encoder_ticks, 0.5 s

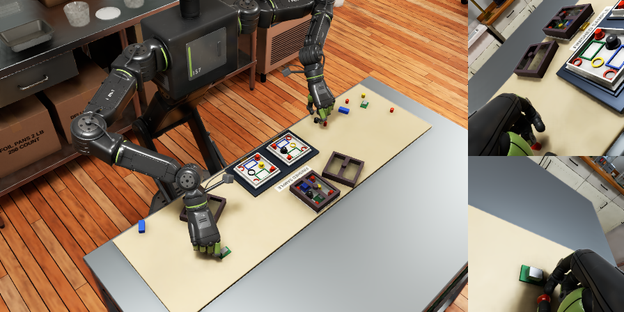R joints 85 61 -99 95 -128 58 -112, 562 -364 19, 0 0 -100, 94 -33 0, 2, tips 18 34 106, 19 57 108, 6 45 64, -10 42 57, -22 41 52. L joints 79 77 -93 135 50 -56 52, 395 244 41, 0 0 -100, -96 29 0, 17, tips 17 -25 106, 17 -69 108, 6 -44 74, -10 -40 66, -22 -39 60. Torso joints 441. Base. Camera 1146 -780 1122, -53 45 -72, 65 76 0
3016,2743,922,3125,589,2708,769,2,18,34,106,19,57,108,6,45,64,-10,42,57,-22,41,52,2950,2927,987,3580,2612,1412,2644,17,17,-25,106,17,-69,108,6,-44,74,-10,-40,66,-22,-39,60,441,0,0,2048

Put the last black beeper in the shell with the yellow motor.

3016,2742,922,3125,589,2709,769,0,18,37,104,19,53,106,6,45,64,-11,42,57,-21,41,52,2928,2970,973,3563,2621,1479,2572,17,17,-24,106,17,-69,108,6,-44,74,-10,-40,65,-21,-39,60,441,0,0,2048
